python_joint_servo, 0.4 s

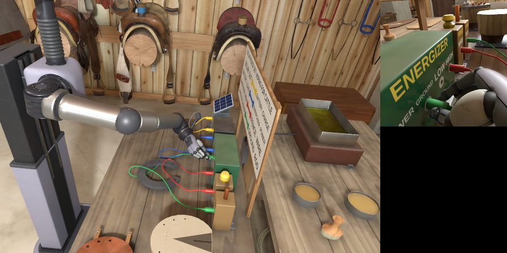R joints 84 8 66 71 35 92 6, 636 -44 63, 81 0 -59, 0 -100 0, 0, tips 11 33 102, 13 53 105, 5 38 53, -9 36 47. Torso joints 786. Base. Camera 564 -914 759, -1 84 -54, 100 6 7
arm.servo_j([1.466, 0.143, 1.158, 1.244, 0.608, 1.604, 0.107])
arm.gripper.move(0.000)
arm.move_thumb(0.011, 0.033, 0.102)
arm.move_index(0.013, 0.053, 0.105)
arm.move_middle(0.005, 0.038, 0.053)
arm.move_ring(-0.009, 0.036, 0.047)
torso.move(0.786)
base.move(0.000, 0.000, 0.000)

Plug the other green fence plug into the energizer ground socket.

arm.servo_j([1.469, 0.157, 1.154, 1.256, 0.600, 1.597, 0.111])
arm.move_thumb(0.019, 0.068, 0.079)
arm.move_index(0.022, 0.011, 0.077)
